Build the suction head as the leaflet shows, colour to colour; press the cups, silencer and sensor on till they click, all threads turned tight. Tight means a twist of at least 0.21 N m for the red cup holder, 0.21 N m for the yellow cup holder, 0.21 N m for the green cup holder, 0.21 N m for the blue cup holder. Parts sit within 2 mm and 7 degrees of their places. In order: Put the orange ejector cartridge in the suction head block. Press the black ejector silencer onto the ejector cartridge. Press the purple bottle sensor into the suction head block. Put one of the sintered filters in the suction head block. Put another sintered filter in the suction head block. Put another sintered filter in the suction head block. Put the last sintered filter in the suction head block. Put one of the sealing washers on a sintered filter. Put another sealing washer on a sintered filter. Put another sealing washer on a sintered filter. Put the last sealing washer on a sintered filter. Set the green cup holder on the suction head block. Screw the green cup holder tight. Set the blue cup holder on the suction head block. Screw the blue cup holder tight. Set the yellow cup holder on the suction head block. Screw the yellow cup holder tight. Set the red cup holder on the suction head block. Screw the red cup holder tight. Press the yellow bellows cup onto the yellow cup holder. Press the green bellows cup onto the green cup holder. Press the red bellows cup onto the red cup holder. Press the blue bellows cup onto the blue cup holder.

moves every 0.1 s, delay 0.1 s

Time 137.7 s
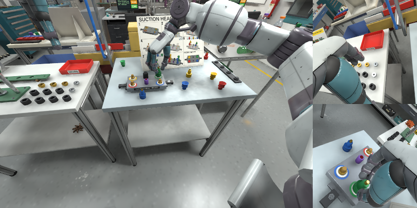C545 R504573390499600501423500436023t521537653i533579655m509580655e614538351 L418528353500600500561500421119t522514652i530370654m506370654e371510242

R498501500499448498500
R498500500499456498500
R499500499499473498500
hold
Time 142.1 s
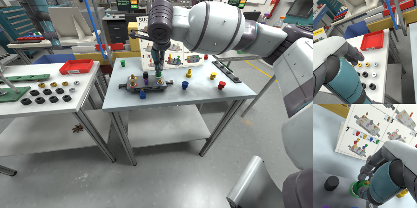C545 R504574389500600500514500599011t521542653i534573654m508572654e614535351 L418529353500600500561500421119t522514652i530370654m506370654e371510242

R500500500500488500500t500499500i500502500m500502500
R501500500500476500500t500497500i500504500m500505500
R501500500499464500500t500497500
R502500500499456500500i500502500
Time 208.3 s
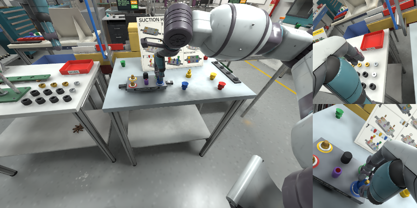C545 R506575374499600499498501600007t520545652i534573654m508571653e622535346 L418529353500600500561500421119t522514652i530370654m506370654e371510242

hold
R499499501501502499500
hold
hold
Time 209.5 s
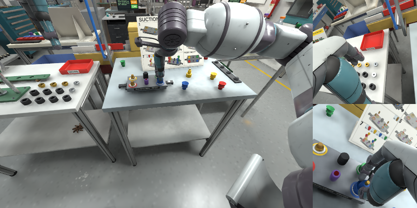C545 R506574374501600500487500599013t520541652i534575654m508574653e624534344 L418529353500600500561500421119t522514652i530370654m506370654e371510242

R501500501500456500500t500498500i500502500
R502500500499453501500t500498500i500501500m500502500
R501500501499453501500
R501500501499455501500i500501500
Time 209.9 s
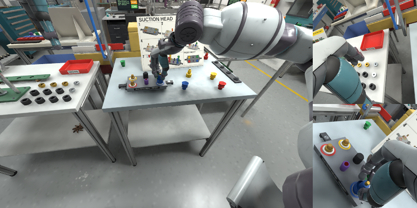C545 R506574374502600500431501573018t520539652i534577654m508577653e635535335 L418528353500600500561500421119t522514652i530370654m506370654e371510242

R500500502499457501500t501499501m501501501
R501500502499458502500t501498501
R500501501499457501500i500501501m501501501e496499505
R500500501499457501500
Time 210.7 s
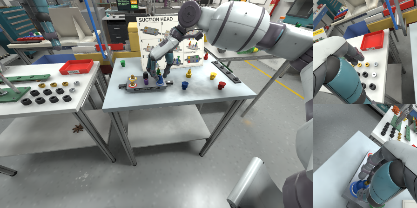C545 R506574374500600501408501460022t521537653i534579655m509579654e628535341 L418529353500600500561500421119t522514652i530370654m506370654e371510242

R498500500499444499500
R498500500499445499500e450501531
R498501500499449498500
R499500500499457498500
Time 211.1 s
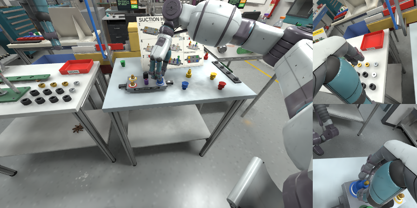C545 R505575375499600501459500409022t521537653i534579655m509579654e610536353 L418529353500600500561500421119t522514652i530370654m506370654e371510242

R499500500499473498500
R500500500
hold
hold
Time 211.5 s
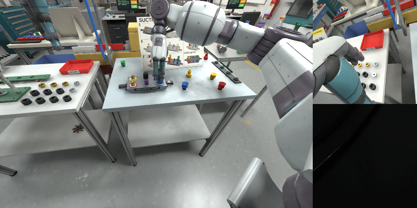C545 R505575375500600500482500402022t521537653i534579655m509579654e604537356 L418529353500600500561500421119t522514652i530370654m506370654e371510242

Rt500501500i500498500
Rt500505500i500494500m500496500
Rt500506500i500493500m500495500
Rt500505500i500494499m500495500
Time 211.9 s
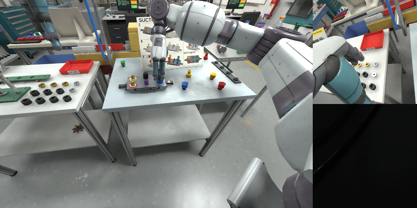C545 R505575375500600500482500402015t521540653i534574655m509576654e604537356 L418529353500600500561500421119t522514652i530370654m506370654e371510242

Rt500502500i499498499m500495500
Rt501506498i499495498m500498499
Rt502516495i498491497m500495497
Rt503524491i498486495m499492495
Rt503522492i498487496
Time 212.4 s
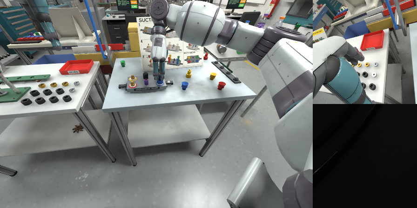C545 R505575375500600500482500402009t521543653i534572655m509572653e604537356 L418529353500600500561500421119t522514652i530370654m506370654e371510242

R500500499500511500500t502518494i498489497m500495498e509496496
R501500499500528500500t503520493i497488496
R502500499501544500500t503521493
R502501499501553500500t504520493
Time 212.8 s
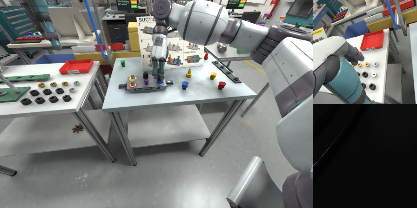C545 R506574375501600500459500409007t519544653i535571655m509570652e612536352 L418529353500600500561500421119t522514652i530370654m506370654e371510242

R501501498501556501500t505518494i497490496
R501501499501557502500t505517494m500497499
R501501498501554502500t505516495i497491497
R501501498500549502500m500498500
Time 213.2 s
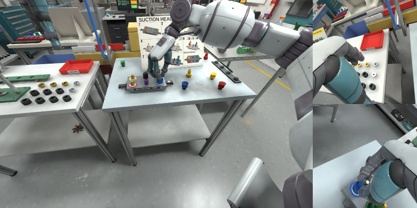C545 R506575375502600500407502462007t519544653i534571654m509571652e629536340 L418529353500600500561500421119t522514652i530370654m506370654e371510242

R500501499500546502500
R500501499501544501500
R500501498501544501500
R500501499501543501500
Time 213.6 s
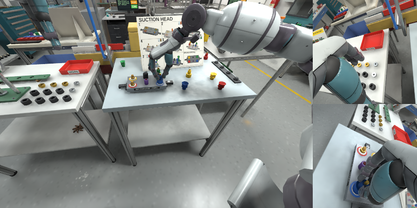C545 R506575374501600500403501524007t519544653i534571655m509571653e637536333 L418529353500600500561500421119t522514652i530370654m506370654e371510242

R499501499501543501500t506515495
R499501499501543500500e493497507 Le501500500
R499501499501545500500
R499501499501547500500
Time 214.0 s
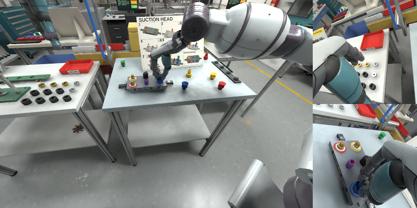C545 R506575374501600500433501574007t520544652i534572655m509571653e635536335 L418529353500600500561500421119t522514652i530370654m506370654e371510242

R499501499501549500500e466497529
R498501500501549499500
R498501500501542499500
R499501500500526499500
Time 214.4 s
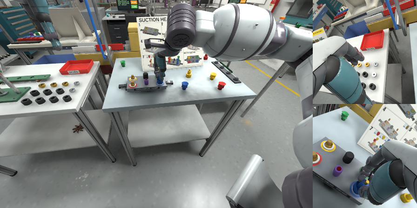C545 R506575374500600500492500600007t520544652i534572655m509571653e622535346 L418529353500600500561500421119t522514652i530370654m506370654e371510242

hold
hold
R500501500500499499500t505513496i498491497m500498500
R500501500500498499500t502506499i499496499m500499500
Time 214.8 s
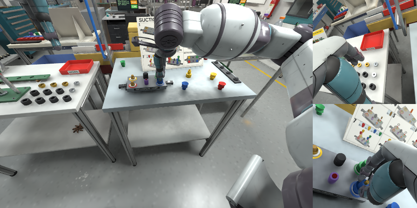C545 R506575374500600500507500600007t520544652i534572655m509571653e619535348 L418529353500600500561500421119t522514652i530370654m506370654e371510242

R500501500500496499500t500499500i499500500m500501500
R500501500500495500500i500501500
R500501500500493500500
R500501500500488500500t500499500i500501500m500502500
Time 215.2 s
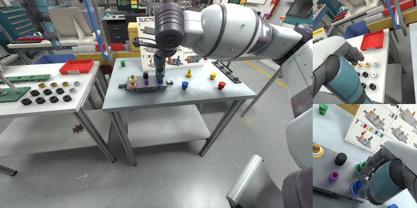C545 R506575374501600500502500600010t520542653i534573655m508571653e620535347 L418529353500600500561500421119t522514652i530370654m506370654e371511242

R500500500499476500500t500498500i500502500m500503500
R500500500499464500500t500495499i499506499m500506500
R501499501499456501500t501495500i499506499m501508501
R501500501500453501500t501497500i500504499m501507501
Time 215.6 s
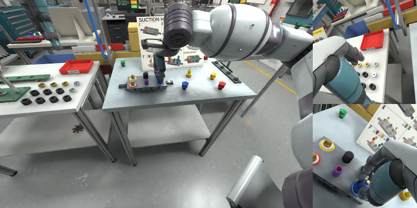C545 R506575373502600500465501594017t520539652i534577655m508576653e631535339 L418529353500600500561500421119t522514652i530370654m506370654e371511242

R502499502500454501500t501499501i500501500m500502501
R501499501499456502500m500499501
R500499502499457502500
R500500502499457501500t501500500
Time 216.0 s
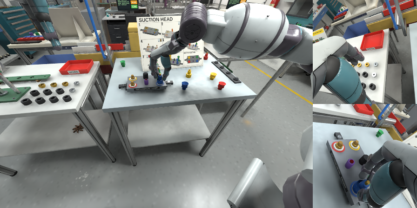C545 R506575374502600500417501556023t521537653i533580654m509580654e638536333 L418529353500600500561500421119t522514652i530370654m506370654e371511242

R500500502499457501500
R500500501498457501500e488498511 Le501500500
R500500501498456500500
R500499501499454500500
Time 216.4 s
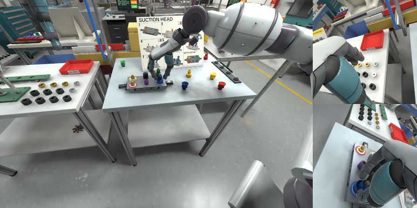C545 R506576374501600501400501500022t521537653i533579654m509579655e634536337 L418529353500600500561500421119t522514652i530370654m506370654e371511242

R499501501499450499500e466501528
R498500501499447499500
R498499501498445499500e451498534
R498500500498445498500
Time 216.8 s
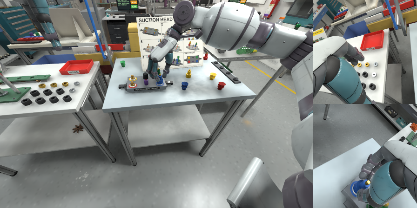C545 R506575374500600501423501436022t521537653i533579654m509579655e620536347 L418529353500600500561500421119t522514652i530370654m506370654e371511242

R499499501499449498500
R498499500499456498500
R499499500500473498500
Re489497505
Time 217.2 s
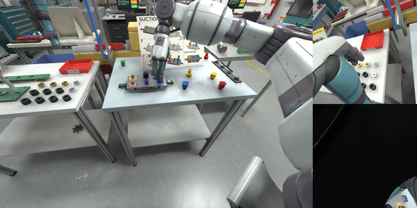C545 R506574374499600500478500402022t521537653i533579654m509579655e605536356 L418528353500600500561500421119t522514652i530370654m506370654e371510242

R501499500
hold
hold
hold
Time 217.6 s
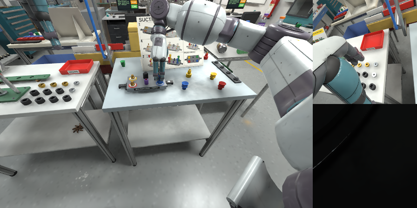C545 R505574374500600501482501402022t521537653i533579654m509579655e604535356 L418528353500600500561500421119t522514652i530370654m506370654e371511242

hold
R499500500
hold
hold
hold
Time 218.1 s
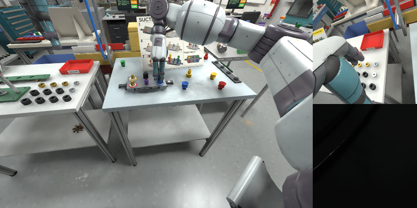C545 R505574374501600500482501402022t521537653i533579654m509579655e604535356 L418529353500600500561500421119t522514652i530370654m506370654e371511242

Rt500503500i500497500m500496500
Rt500505500i500496500m500495500
Ri500495500m500495500
Rt500504500i500495500m500495500
Rt500499500i500495500m500496500
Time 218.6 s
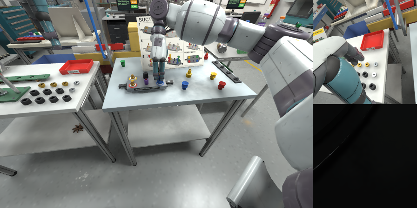C545 R505574374501600500482501402013t521540653i533574655m509573655e604535356 L418529353500600500561500421119t522514652i530370654m506370654e371511242

Rt501506498i500498499m500497498
Rt502518494i499493497m499493496
Rt503528489i498489495m499490494
R501500500500511500500t503527490i498488496
R501500500500528500500t503527490i497487495m499491496
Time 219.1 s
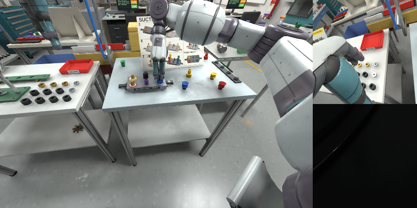C545 R505575375501600500481501402007t522543652i534573654m509569652e605536356 L418529353500600500561500421119t522514652i530370654m506370654e371511242

R502500500500544501500t503527490
R502500499500553501500m500492497e548498473
R502500499501556501500t504525490i498487495m500493497
R501500499501557501500t504523491i498488495m500494497
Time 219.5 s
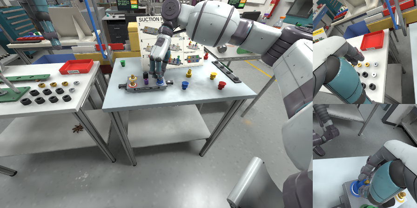C545 R505574375502600500429501430006t521544652i533573654m508569652e621535347 L418528353500600500561500421119t522514652i530370654m506370654e371511242

R501500498501554502500t503521492i498489496m500495498
R501500498501549502500t503520493
R500500498501546502500
R499500499500544502500
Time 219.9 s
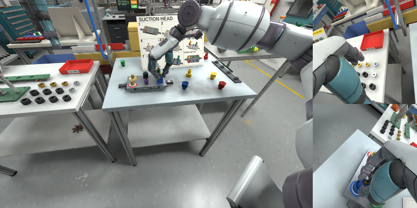C545 R506574374502600500400502494007t521544652i534573654m508569653e634535336 L418528353500600500561500421119t522514652i530370654m506370654e371511242

R499500499501544502500
R499500499501543501500
R499500499501543500500
R499500499501543500500e493497507
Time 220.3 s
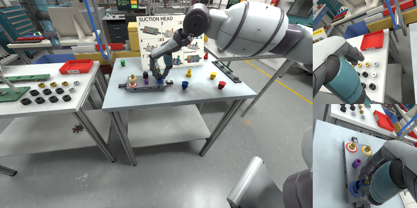C545 R506575374501600499414501551007t521544652i534573654m508569653e638536333 L418528353500600500561500421119t522514652i530370654m506370654e371511242

R498500499501545500500
R498500499501547500500e476495521 Le501499499
R498501500501549500500
R498500500501549500500
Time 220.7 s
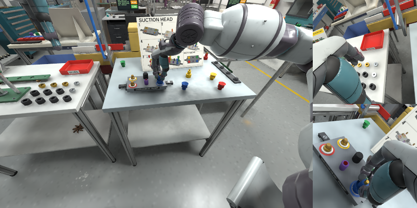C545 R506576374500600499460501592007t521544652i534573654m508569653e629535340 L418529353500600500561500421119t522514652i530370654m506370654e370511243

R498500500501542499500e459495530
R498500501501526499500
hold
hold
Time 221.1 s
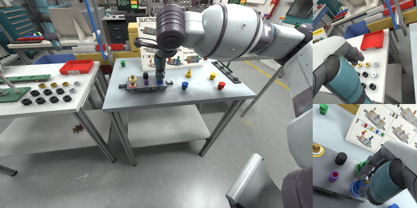C545 R506576374500600500507500600007t520544652i533573654m508569653e619534348 L418529353500600500561500421119t522514652i530370654m506370654e371511242

hold
R499500501500499499500t505517494i498491496m500496498
R499500501500498500500t502508498i499496499m500498500
R499500501500497500500t500499500i500501500m500500501
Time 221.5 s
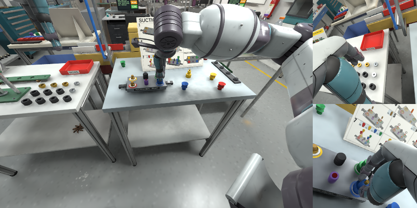C545 R506576374501600500506500600007t520544652i534573654m508570653e619534348 L418529353500600500561500421119t522514652i530370654m506370654e371511242

R499499501500496500500m500501500
R499494501500493500500
R499488501500488500500t500500499i500501500m500502500
R500488501500477500500t500499500i500502500m500502500
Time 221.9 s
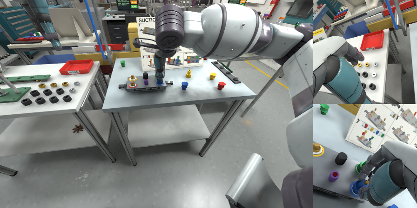C545 R506575374501600500498500600011t520541653i534574654m508572654e621534346 L418529353500600500561500421119t522514652i530370654m506370654e371511242

R501493500500466500500t501495500i500506500m500507500
R502498500499457501500t501491500i500509500m500511500
R502498501499453501500t501488501i500512501m501513501
R501498502499453501500t501490501m501510501
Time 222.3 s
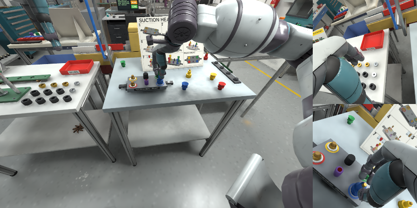C545 R506572374502600500452501588025t520535652i534582654m508580654e633535337 L418529353500600500561500421119t522514652i530370654m506370654e371511243

R500499501499455502500
R500500501499457502500m500503500
R501500501499457501500
R501500501499457501500
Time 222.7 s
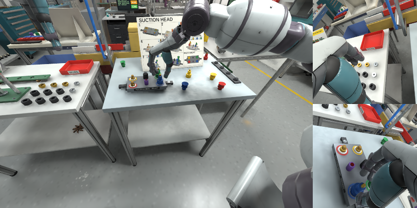C545 R506571374502600501410501544041t521527653i534588655m509588654e637535334 L418529353500600500561500421119t522514652i530370654m506370654e371511242

R500500502499458501500
R499502502499462501500
R499506501499476500500e489499510 Le501500500
R500510500
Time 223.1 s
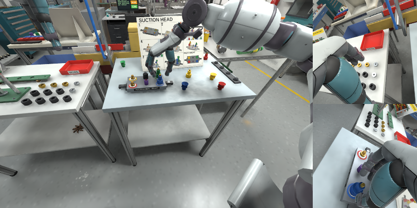C545 R506571375500600501400500491041t521527653i534589655m509589654e633536337 L418529353500600500561500421119t522514652i530370654m506370654e371511242

R501511499
R501512499499500500500
R500513500
R499513500
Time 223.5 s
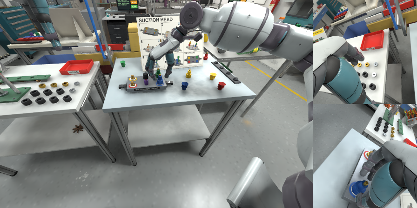C545 R506576375500600500401500487041t521527653i534589655m509589654e633536337 L418529353500600500561500421119t522514652i530370654m506370654e370511243

R499512500
R500510500
R501506500
hold
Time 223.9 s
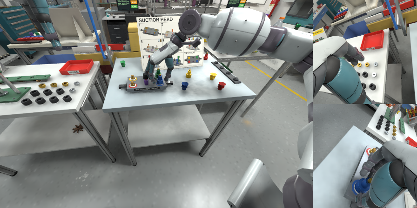C545 R506581375500600500401500487041t521527653i534589655m509589654e633537337 L418529353500600500561500421119t522514652i530370654m506370654e371511242

R500500500
hold
Rt500502500i500498500
Rt500505500i500495500m500497500
Rt500506500i500493500m500495500
Rt500506500i500493500
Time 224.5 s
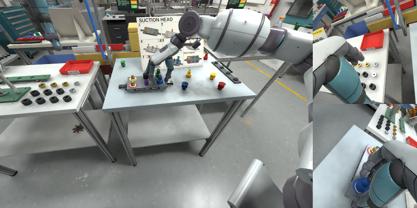C545 R506581375500600500401500487036t521530653i534585655m509587654e633537337 L418529353500600500561500421119t522514652i530370654m506370654e371511242

Rt500505500i500493500m500495500
Rt500504500i500493500m500495500
Rt500499500i500498499m500495500
Rm500495500
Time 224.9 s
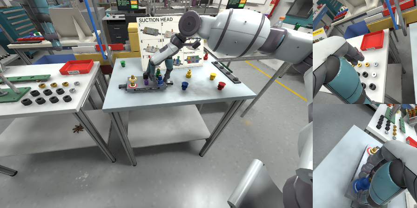C545 R506581375500600500401500487025t521534654i534579656m509581654e633537337 L418529353500600500561500421119t522514652i530370654m506370654e371511242

Rm500495500
Rt501508498i499494499m500498499
Rt502521494i498488497m499492496
Rt503532489i497483495m499487494
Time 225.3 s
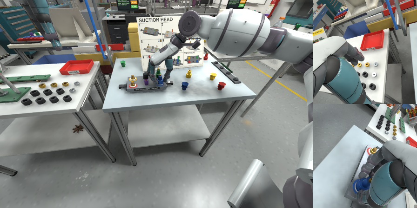C545 R505581374500600500401500487022t521535653i534578655m509578654e633537337 L418529353500600500561500421119t522514652i530370654m506370654e371511242

Rt502525492i498486495m499489495
R499500500500506500500t502522493i498487496m500491496
R499499500500515500500
R499499499500522500500
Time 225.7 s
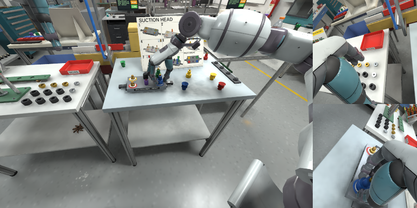C545 R505581374500600500400500496021t520536653i534577655m509577654e635537336 L418529353500600500561500421119t522514652i530370654m506370654e371511242

R499499500501525500500
R499499500501526500500t504523493
R499499500501526500500
R500499500500525500500t506525493i498488496m499490496
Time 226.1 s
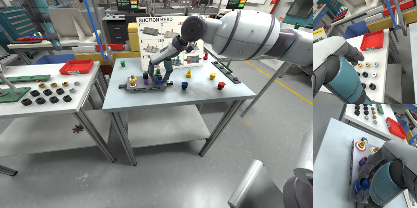C545 R505581374501600500405501531021t518536653i534577654m509578654e638537333 L418529353500600500561500421119t522514652i530370654m506370654e370511243

R500499500500525500500t507528491i497486495m499488495
R500499501501519500500t508531489i497485494m499486494
R500499501501510500500t509533488i497484494
R500499501
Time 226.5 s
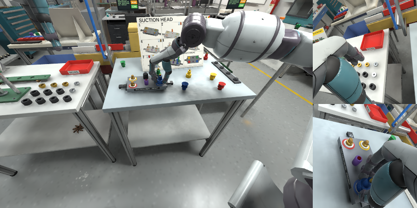C545 R505581374500600500415501553020t516536652i534576654m509578654e638537333 L418529353500600500561500421119t522514652i530370654m506370654e371511243

Rt511533489i497485495
hold
R500499501500501500500t508523493i497489497m499490496
Rt502507499i499497499m500497499
Rt500499500i500500499m500501500
Ri500501500
Rt501500500i500501500
